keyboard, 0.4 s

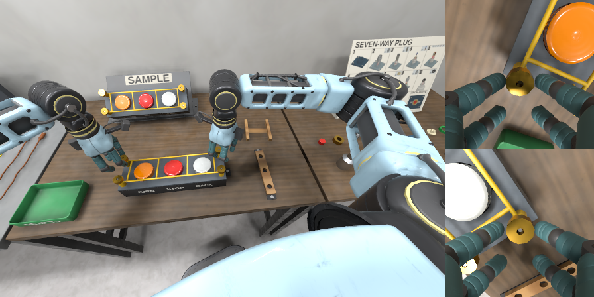R 5 431 308, 0 100 0, 46 0 89, 27, tips 19 -22 131, 19 22 131, -19 21 130, -19 -21 131. L -325 432 274, 1 100 0, 50 0 -87, 26, tips 18 22 131, 19 -21 131, -19 -22 130, -19 20 130. Base. Camera 528, 0 80 60, 100 0 0

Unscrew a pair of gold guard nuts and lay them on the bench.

R> a7 s5 e27 x3 thumb 0 1 -1 index 0 1 0 middle 0 -3 0 ring 0 6 0 L> a1 r1 w9 e26 x19 thumb 0 -2 -1 index 0 3 -1 middle 0 4 0 ring 0 -3 0
